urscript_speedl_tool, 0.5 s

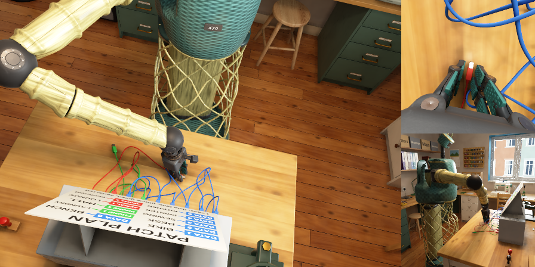R 49 1122 461, 18 98 -9, -47 0 -88, 24. Base. Camera 1146, 10 86 49, 99 -12 0

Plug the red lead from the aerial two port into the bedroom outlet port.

speedl(in_tool([-0.028, -0.002, 0.000, 0.00, 0.00, 0.00]), a=5)
rq_move(200)
set_base([0.000, 0.000, 0.000])
